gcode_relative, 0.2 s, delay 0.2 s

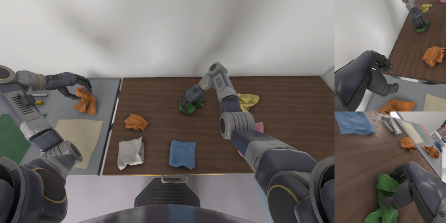R 549 -135 824, -2 5 -100, -42 91 5, 47, tips 15 16 124, 21 76 125, 5 78 125, -12 76 122, -28 76 110. L 495 372 1002, 15 -19 -97, -61 75 -25, 40, tips 15 -19 125, 21 -74 126, 4 -75 125, -12 -75 122, -28 -77 109. Base. Head 0 57. Camera 104 1 1471, 54 0 -84, 0 -100 0

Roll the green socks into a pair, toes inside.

T1 G91 G1 X0.3 Y-0.4 Z-0.1 A-0.3 B0.1 C0.0 S37.0
T1 M100 (thumb) 0.6 8.9 -1.1
T1 M100 (index) 0.0 -2.0 -0.6
T1 M100 (middle) 0.3 1.3 0.5
T1 M100 (ring) -0.6 -3.1 -0.1
T1 M100 (little) -0.2 -2.5 0.2
T2 G91 G1 X0.0 Y0.0 Z0.0 A0.0 B0.0 C0.0 S39.3
